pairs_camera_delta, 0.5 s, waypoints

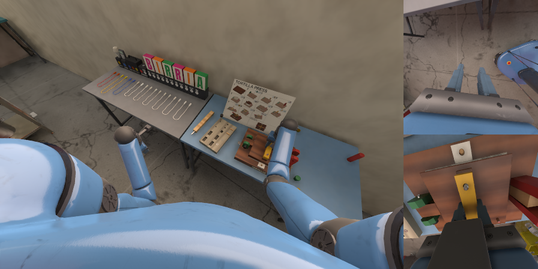R 435 77 859, 0 54 84, 86 42 -27, 29. L -322 77 748, -8 33 94, 69 70 -19, 34. Base. Camera 870, 0 -54 -84

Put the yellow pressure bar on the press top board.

R: position x=+0 y=+0 z=+0 rotation rx=+0.3 ry=+0.2 rz=+0.3 grip=+13 | L: position x=+0 y=+0 z=+0 | base forward=+0 left=+0 turn_left=+0.0
